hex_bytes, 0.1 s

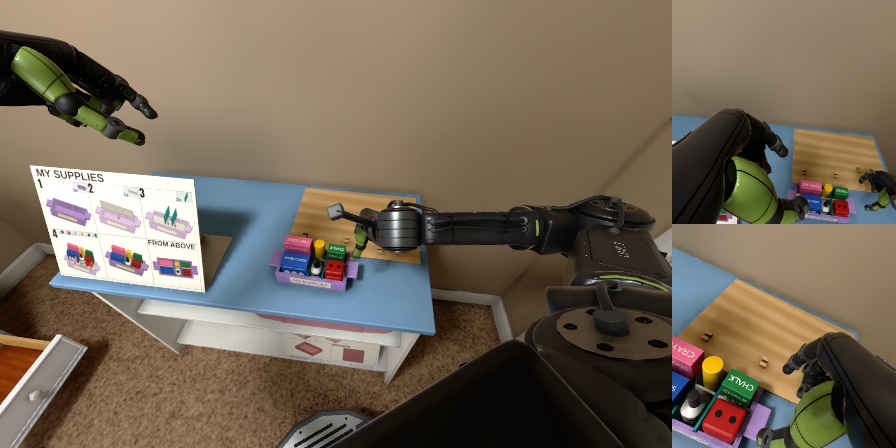R 47 508 393, -28 96 4, 16 0 99, 42, tips 15 9 125, 15 87 126, 6 44 73, -10 40 65, -21 39 59. L -234 158 304, 63 77 12, 23 -3 -97, 29, tips 16 -17 125, 16 -77 126, 6 -44 73, -10 -40 64, -21 -40 58. Base. Head -25 48. Camera 1422, 0 75 67, 100 0 0

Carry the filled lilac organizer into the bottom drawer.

7F07FC8288037EF7F7B1B80D8587F480E79B7F77F38007DB8007FF7D07FC8017F177D7AD90E7E478385E891800800800800800800800800800800800800800800800800800800800800
